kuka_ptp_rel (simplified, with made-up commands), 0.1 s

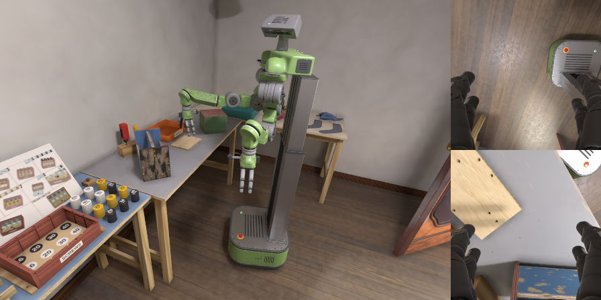R joints -9 11 72 18 136 125 19, 585 -112 975, 0 0 -100, -59 80 0, 126, tips 18 -74 147, 18 74 147, -18 74 147, -18 -74 147. L joints 72 -51 90 79 106 164 124, 173 474 1001, 0 0 -100, 0 -100 0, 126, tips 18 74 147, 18 -74 147, -18 -74 147, -18 74 147. Torso joints 769. Base. Camera 225 1353 1620, 5 -88 -47, -100 -8 5

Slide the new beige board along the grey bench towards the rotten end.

R: PTP_REL {A1 2.34, A2 -0.15, A3 -0.98, A4 0.30, A5 0.92, A6 -1.73, A7 -5.36}
L: PTP_REL {A1 0.02, A2 -0.09, A3 0.24, A4 -0.14, A5 -0.07, A6 0.08, A7 -0.09}
